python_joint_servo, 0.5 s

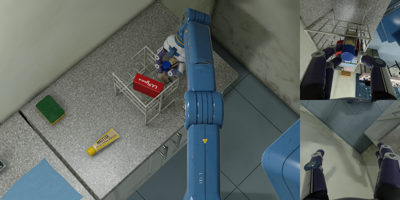R joints 134 0 62 0 -71 -90, 660 -225 315, 0 0 -100, 0 100 0, 126, tips 0 -75 146, 12 74 147, -12 74 147. L joints 117 2 48 -21 -82 53, 647 321 231, -23 33 -92, -67 -74 -9, 10, tips 0 14 144, 12 -22 146, -12 -4 145. Torso joints 767. Camera 8 374 1612, 36 -1 -93, 3 -100 2
right.servo_j([2.337, 0.000, 1.081, 0.000, -1.238, -1.570])
right.gripper.move(0.126)
right.move_thumb(0.000, -0.075, 0.146)
right.move_index(0.012, 0.074, 0.147)
right.move_middle(-0.012, 0.074, 0.147)
left.servo_j([2.037, 0.035, 0.840, -0.358, -1.427, 0.919])
left.gripper.move(0.010)
left.move_thumb(0.000, 0.014, 0.144)
left.move_index(0.012, -0.022, 0.146)
left.move_middle(-0.012, -0.004, 0.145)
torso.move(0.767)

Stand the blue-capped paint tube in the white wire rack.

left.servo_j([2.033, 0.034, 0.831, -0.357, -1.431, 0.919])
left.gripper.move(0.000)
left.move_thumb(0.000, 0.013, 0.144)
left.move_index(0.012, -0.021, 0.146)
left.move_middle(-0.012, -0.005, 0.144)
